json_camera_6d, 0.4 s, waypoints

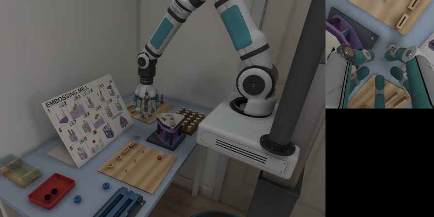R -79 18 1093, -5 89 45, -65 -37 67, 39, tips 0 -27 146, 26 -8 146, 16 22 146, -16 22 146, -26 -8 146. Base. Camera 686, 5 -88 -46
{"arm": {"position": [-0.079, 0.018, 1.093], "rotation": [-0.762, 0.261, -0.592, -0.646, -0.374, 0.666], "gripper": 0.039, "thumb": [0.000, -0.027, 0.146], "index": [0.026, -0.008, 0.146], "middle": [0.016, 0.022, 0.146], "ring": [-0.016, 0.022, 0.146], "little": [-0.026, -0.008, 0.146]}, "base": [0.000, 0.000, 0.000]}

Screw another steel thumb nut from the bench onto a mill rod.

{"arm": {"position": [-0.123, 0.071, 1.142], "rotation": [-0.363, 0.409, -0.837, -0.931, -0.206, 0.302], "gripper": 0.039, "thumb": [0.000, -0.027, 0.146], "index": [0.026, -0.008, 0.146], "middle": [0.016, 0.023, 0.146], "ring": [-0.016, 0.022, 0.146], "little": [-0.026, -0.008, 0.146]}, "base": [0.000, 0.000, 0.000]}
